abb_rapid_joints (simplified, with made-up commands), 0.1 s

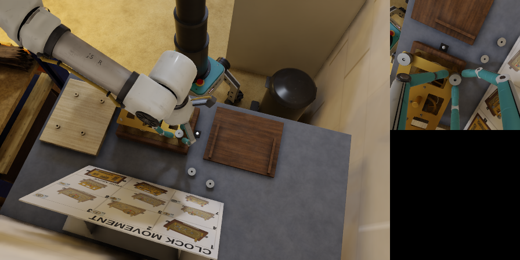R joints 38 93 -62 103 -94 66 -93, 347 -499 88, 0 -1 -100, 26 -96 1, 31, tips 0 -22 199, 19 11 199, -18 11 200. Torso joints 517. Base. Camera 573 -717 872, -23 30 -93, 79 61 0
MoveAbsJ [37.9,93.1,-62.3,103.4,-94.4,65.7,-93.2], v10, fine, tool0;
g_MoveTo 30.6;
Set_thumb [0.0,-21.6,199.2];
Set_index [19.1,11.1,199.2];
Set_middle [-18.5,11.0,199.8];
Set_torso [516.7];
Set_base [0.0,0.0,0.0];

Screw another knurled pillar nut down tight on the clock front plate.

MoveAbsJ [37.0,93.3,-61.6,103.4,-94.2,65.3,-127.8], v40, fine, tool0;
g_MoveTo 30.8;
Set_thumb [0.0,-21.7,199.2];
Set_index [18.4,10.5,199.1];
Set_middle [-17.6,10.7,199.8];
Set_base [0.1,-0.1,0.0];
